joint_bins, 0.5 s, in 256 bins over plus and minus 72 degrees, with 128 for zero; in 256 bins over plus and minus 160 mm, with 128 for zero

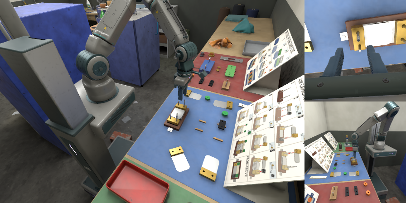R joints 18 44 -63 124 56 47 -21, 216 -379 111, 0 -1 -100, -99 11 0, 42. Torso joints 562. Base. Camera -372 -514 588, 67 35 -66, 42 -90 -5

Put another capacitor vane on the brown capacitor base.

116 144 123 119 141 140 199 103 129 128 128 128
